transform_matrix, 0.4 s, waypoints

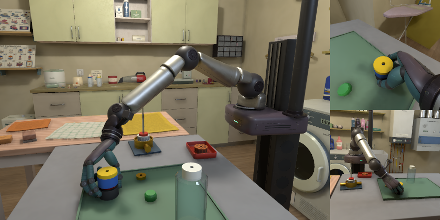R 658 409 850, -30 44 -84, 82 57 0, 47, tips 15 13 125, 24 73 126, 6 75 125, -10 40 66, -22 39 60. Base. Camera 549 941 1187, -9 -97 -22, -100 10 0
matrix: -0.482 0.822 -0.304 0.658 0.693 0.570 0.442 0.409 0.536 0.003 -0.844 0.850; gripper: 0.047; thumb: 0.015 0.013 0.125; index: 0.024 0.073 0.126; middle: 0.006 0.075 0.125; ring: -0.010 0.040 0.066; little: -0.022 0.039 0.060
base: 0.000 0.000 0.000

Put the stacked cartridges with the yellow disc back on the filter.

matrix: -0.482 0.822 -0.304 0.658 0.693 0.570 0.442 0.407 0.536 0.003 -0.844 0.863; gripper: 0.029; thumb: 0.018 0.048 0.116; index: 0.022 0.057 0.121; middle: 0.005 0.057 0.120; ring: -0.010 0.040 0.061; little: -0.020 0.039 0.055
